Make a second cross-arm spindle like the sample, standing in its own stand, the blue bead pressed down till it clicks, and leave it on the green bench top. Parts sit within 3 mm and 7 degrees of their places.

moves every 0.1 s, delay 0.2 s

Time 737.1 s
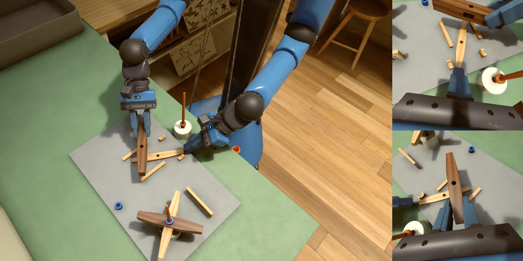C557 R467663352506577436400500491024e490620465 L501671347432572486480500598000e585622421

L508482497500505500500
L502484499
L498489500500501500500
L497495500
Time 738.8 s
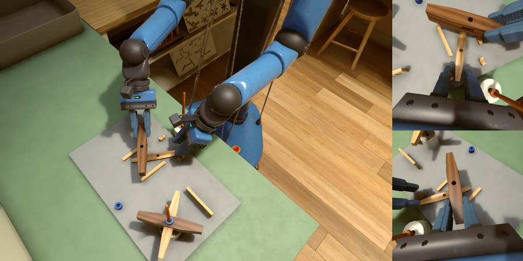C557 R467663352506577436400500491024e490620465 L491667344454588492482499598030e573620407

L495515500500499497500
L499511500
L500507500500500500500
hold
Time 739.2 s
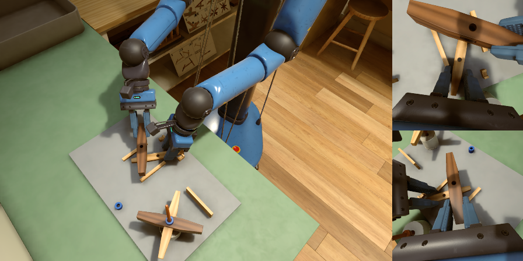C557 R467663352506577436400500491024e490620465 L485675344465593492478500598030e565618402

hold
hold
L500500500500500500470
hold
hold
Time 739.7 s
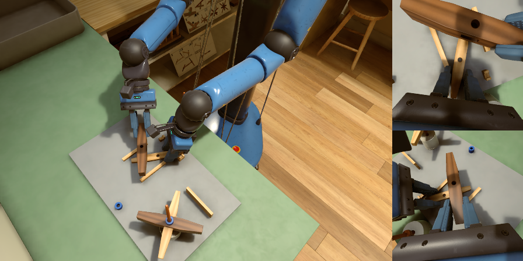C557 R467663352506577436400500491024e490620465 L485677344465593492478500598030e565618402

hold
hold
hold
L500497500
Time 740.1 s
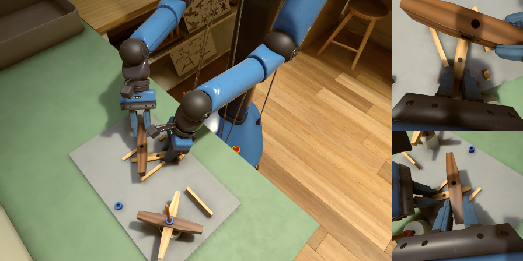C557 R467663352506577436400500491024e490620465 L485677344465593492478500598021e565618402

L501494500
L504491501500501500500
L511488501500502500500
L520488502500504500500
L529491503501505500500
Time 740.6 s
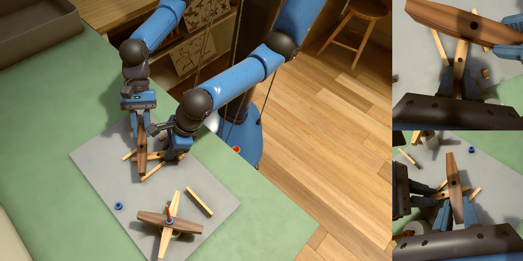C557 R467663352506577436400500491024e490620465 L485674344465593492479500598020e565618402

L532491503501506500500
L529488503500505500500
L519485502500504499500
L508483501
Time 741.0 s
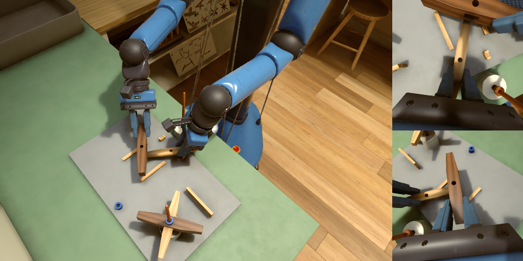C557 R467663352506577436400500491024e490620465 L497670345464593495486500599020e572620406

L498485500
L493491499
L491496498
L492499499
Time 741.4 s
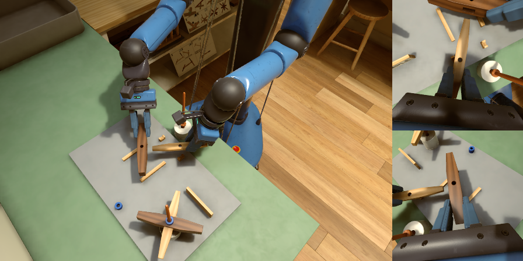C557 R467663352506577436400500491024e490620465 L501663345465594496489500599020e574620407

L494499499
L496499500
L497499500
L499500500
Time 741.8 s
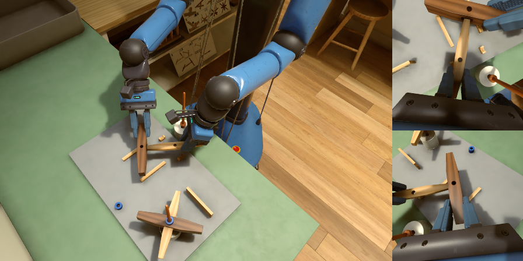C557 R467663352506577436400500491024e490620465 L498662344465594496489500599020e571620405

hold
hold
hold
L496499500
L490499499
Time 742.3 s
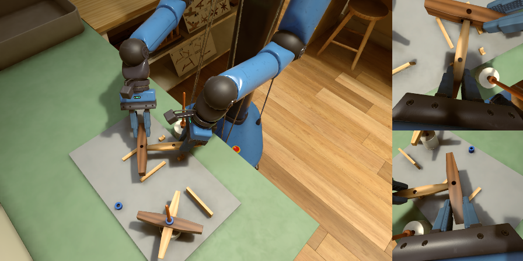C557 R467663352506577436400500491024e490620465 L497662344465594496489500599020e571620405

L482500497
L476500496
L472500496
L470499496
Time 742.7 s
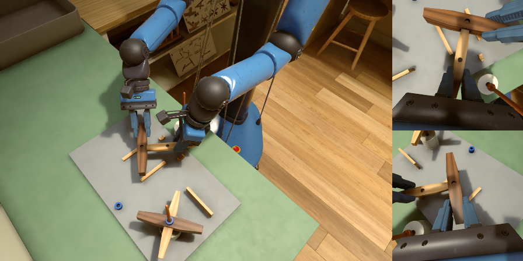C557 R467663352506577436400500491024e490620465 L492662344465594496489500599020e568619403

L471499496
L476499497
L484499498
L491499499
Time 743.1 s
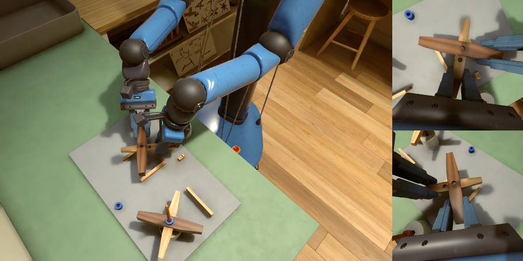C557 R467663352506577436400500491024e490620465 L480662343465594496490500599020e560616398

L496499500
hold
hold
L501499500500501500512
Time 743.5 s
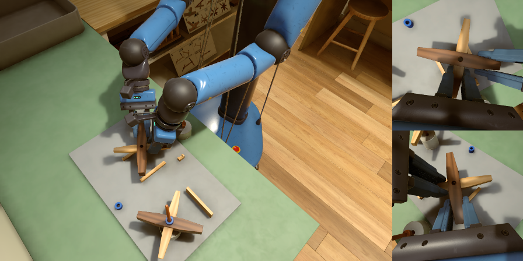C557 R467663352506577436400500491024e490620465 L475662342465594496489500599020e557615396

hold
hold
L500500500
L501500500
L506497501
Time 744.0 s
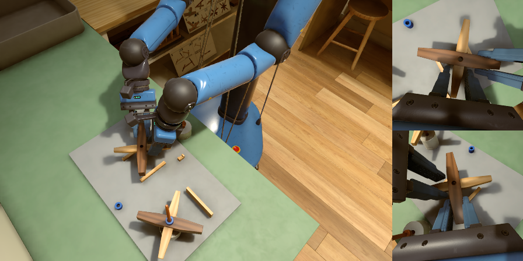C557 R467663352506577436400500491024e490620465 L475662342465594497490500600032e557615396

L513494501499499500500
L520491496499497502500
R501498501 L523488489498495505500
R503492502500499500500 L522489479497491508500
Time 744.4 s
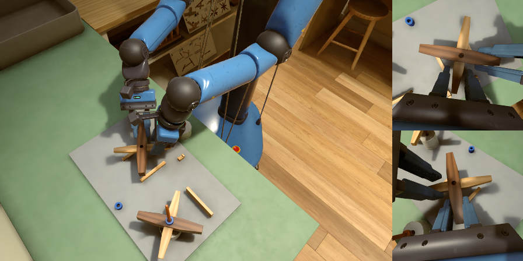C557 R467663352506577436400500491024e490620465 L478661342465594496490501599032e559615397

R506484504500497500500 L518490471496488511500
R510472508500494500500 L515490466495487512500
R514462511500492500500 L515491465494487512500
R517455513500490500500 L515490465494486513500
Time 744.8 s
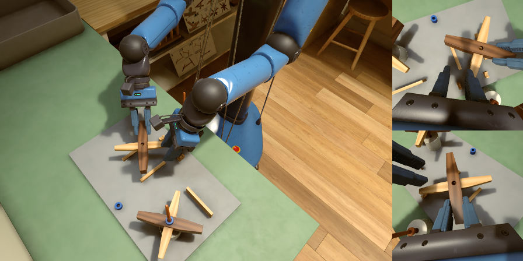C557 R468659353507577436401500489024e490620465 L487656333455589487477502597032e566618399

R518451513500489500500 L515490466495486513500
R518450513500489500500 L514491466495487512500
R518451513500489500500 L513492468495488511500
R519453513500489499500 L510494476496490509500
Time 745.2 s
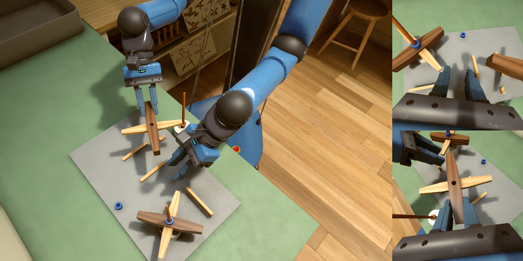C557 R475640358516577438403500475024e490620466 L493652318443577471457502590032e571619400

R520458515500489499500 L507495485497494505500
R525471519500490500500 L503497493498497502500
R530485523500490500500
R533501526500490499500
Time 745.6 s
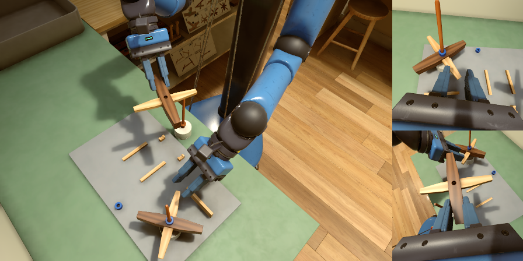C557 R484620364526577441408500460024e489619462 L497649307439568459445500583032e573619400

R533510527500490499500
R526510521500493500500
R517507513500495500500
R508504506
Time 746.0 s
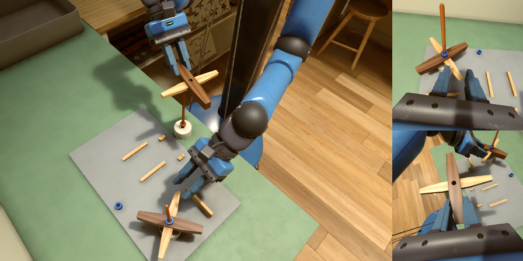C557 R498619374534577446415500447024e492621469 L497649306439567458444501583032e573619400

hold
R500500500
hold
R499499500 L499499501
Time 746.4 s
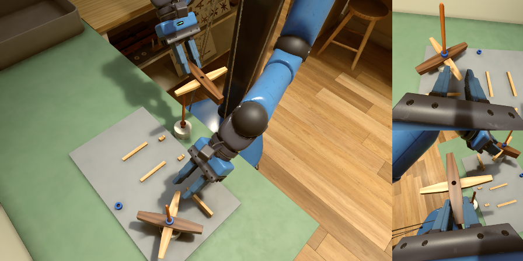C557 R503621377537577447418500443024e494621473 L497649306439567458444501583032e573619400

R494499498 L492499500
R487501496 L483500498
R479503493 L469500496
R475505491501500500500 L456500495
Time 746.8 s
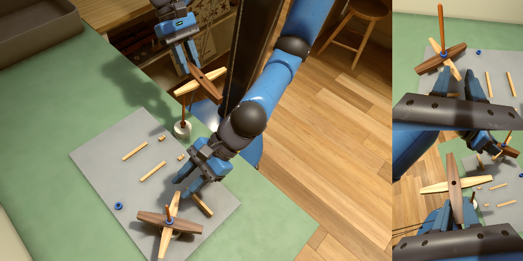C557 R502621377536577447418500443024e493621472 L496649306439567458444501583032e572619399

R480509493 L449500495
R489511497 L448502495
R496515500 L452509495
R500519501 L458518496501500501500
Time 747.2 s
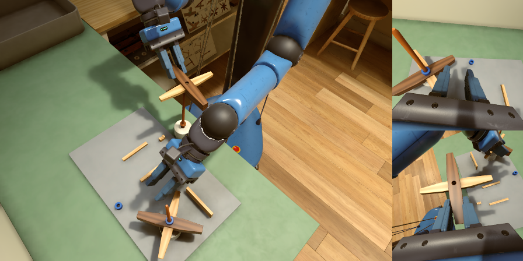C557 R493623374537577448418501443024e491621469 L481649305439567458444501583032e563615392

R500525501 L465528498
R499532501 L472534498
R499537501 L480530498
R499541502 L488520499
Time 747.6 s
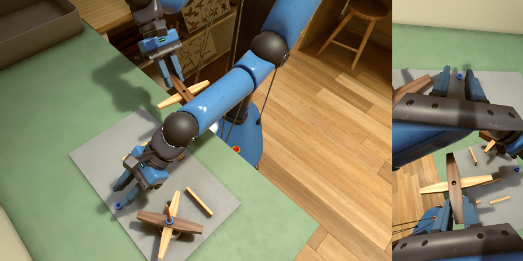C557 R491632374537577448418501443024e493621473 L459657303439567458444500583032e550609385

R499542502 L495509500
R499541502
R499534502
R499526502
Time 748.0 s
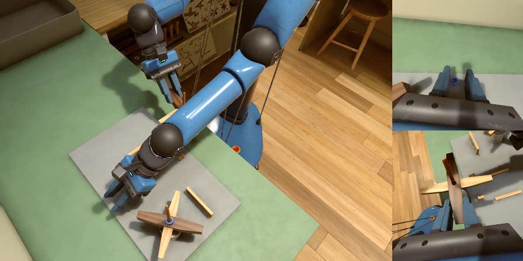C557 R491650374537577448418501443024e495622479 L452666303438567458444499583032e544603380

R499516501
R499508500
R500502500
hold
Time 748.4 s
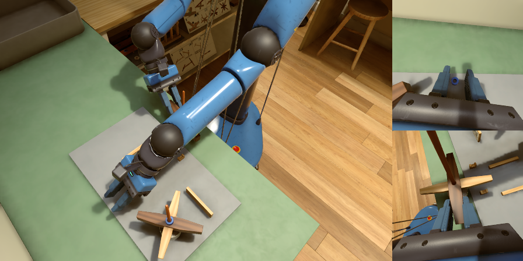C557 R490662375537577448418500443024e495622481 L453666303438567458444500583032e544603380

hold
L500504500
L500509500
L500514500
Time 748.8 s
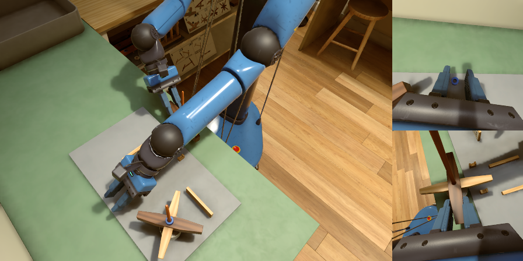C557 R490663375536577448418500443024e495622481 L453666303438567458444500583032e544603380

L499516499
L499514499
L500510500
L501505501
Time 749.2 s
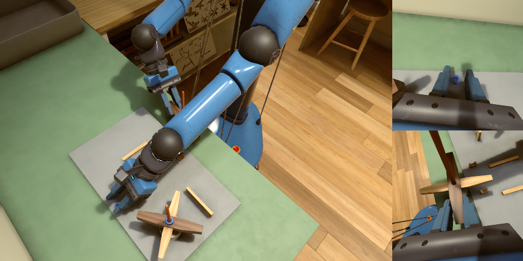C557 R490663375536577448418500443024e495622481 L452672303438567458444500583032e542601378

hold
hold
hold
R500500500500500500518 L500500500499500500467
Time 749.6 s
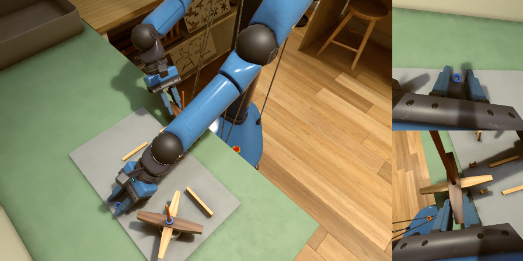C557 R490663375537577448418500443024e495622481 L453675303438567458444500583032e540599377

hold
hold
hold
hold
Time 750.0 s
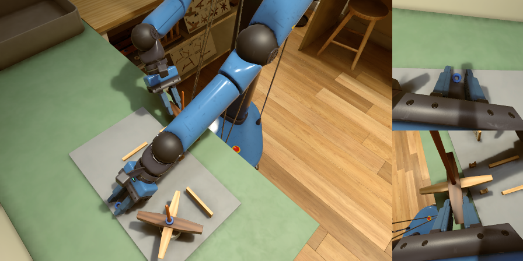C557 R490663375537577448418500443024e495622481 L453675303438567458444500583023e540599377

hold
L500499500
R498495503 L500494500
R494490508 L501488502500501500500
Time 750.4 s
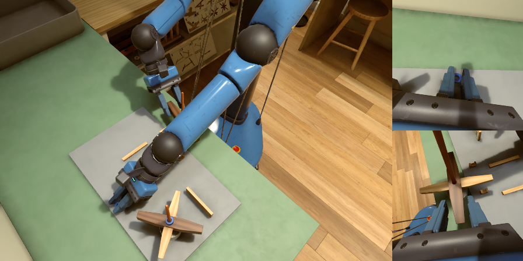C557 R490663375537577448418500443042e495622481 L453675303438567458444500583017e540599377

R490483514 L507481508500503500500
R488477519 L512475515500505500500
R486474524 L519473524500507500500
R485473527 L525472532500510500500
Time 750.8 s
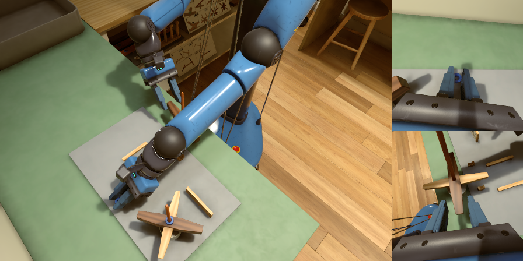C557 R487657379537577448418500443042e496622483 L454669305437567460446500584017e545604381

R487478524 L528472536500512500500
R491485517 L529472537500512500500
R495493509 L528473537501512500500
L528474536501512500500
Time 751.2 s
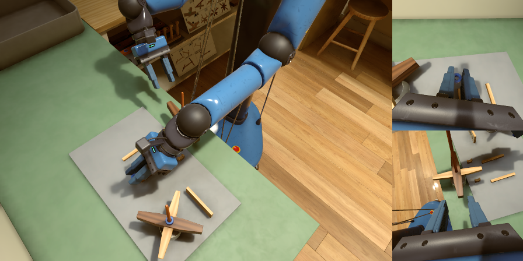C557 R482647390536577447418500443042e499621488 L466656318432567469459501591017e559615393

L529473536500512500500
L529473537500512500500
L529473537501512500500
L528473537501512500500
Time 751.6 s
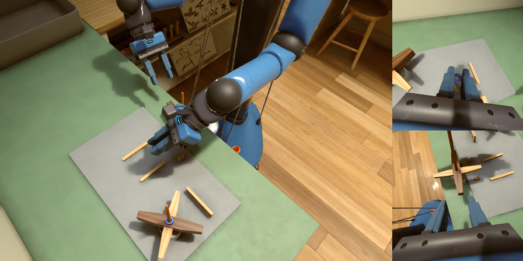C557 R481646391537577448418500443042e500621488 L480644334428567481475501597017e571620404

L528473537500513500500
L528473537500513500500
L528473535501512500500
L526475533501511500500
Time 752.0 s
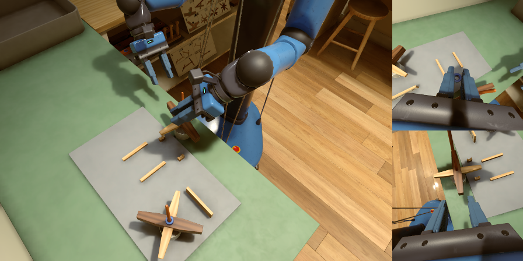C557 R481646392537577448418500443042e500621488 L493632350426567494493501600017e579621413

L520481526500509500500
L513487518500506500500
L507494509501503500500
hold
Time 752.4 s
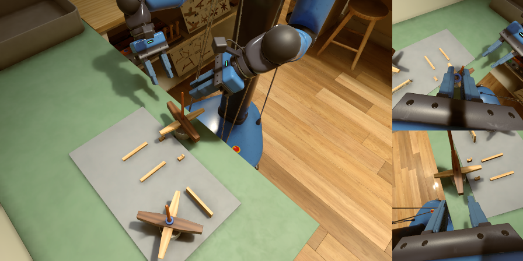C557 R481646392537577448418500443042e500621488 L504622362426567504507501600017e584622419

hold
hold
L493499501
L486500502
